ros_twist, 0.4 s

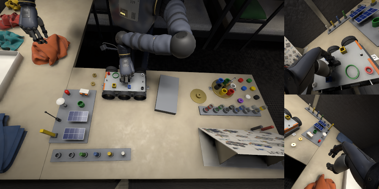R 482 -291 243, 0 0 -100, 91 42 0, 25, tips 15 27 124, 24 67 125, 6 67 125, -10 40 66, -21 39 59. L 432 127 84, 5 5 -100, -83 -55 -7, 5, tips 13 -38 123, 26 -56 125, 7 -60 125, -10 -43 56, -22 -42 51. Base. Camera 806 360 744, -44 -14 -89, -41 91 6

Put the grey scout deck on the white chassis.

right_twist: {linear: {x: 0.000, y: 0.000, z: 0.000}, angular: {x: 0.00, y: 0.00, z: 0.00}}
right_gripper: {position: 0.025}
right_thumb: {thumb_x: 0.000, thumb_y: 0.000, thumb_z: 0.000}
right_index: {index_x: 0.000, index_y: 0.000, index_z: 0.000}
right_middle: {middle_x: 0.000, middle_y: 0.000, middle_z: 0.000}
right_ring: {ring_x: 0.000, ring_y: 0.000, ring_z: 0.000}
right_little: {little_x: 0.000, little_y: 0.000, little_z: 0.000}
left_twist: {linear: {x: 0.000, y: 0.000, z: -0.012}, angular: {x: 0.00, y: 0.00, z: 0.00}}
left_gripper: {position: 0.000}
left_thumb: {thumb_x: 0.000, thumb_y: 0.000, thumb_z: 0.000}
left_index: {index_x: 0.000, index_y: 0.000, index_z: 0.000}
left_middle: {middle_x: 0.000, middle_y: 0.000, middle_z: 0.000}
left_ring: {ring_x: 0.000, ring_y: 0.000, ring_z: 0.000}
left_little: {little_x: 0.000, little_y: 0.000, little_z: 0.000}
cmd_vel: {linear: {x: 0.000, y: 0.000}, angular: {z: 0.000}}
